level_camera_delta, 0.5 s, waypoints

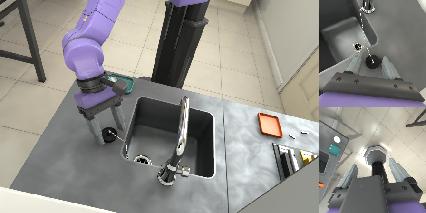R -199 224 780, 0 100 0, -59 0 80, 94. L -34 494 333, 35 86 -37, -73 0 -69, 56. Camera 1338, 14 74 66, 98 -19 0

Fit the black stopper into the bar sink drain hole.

R500500500 L499502499500500500493
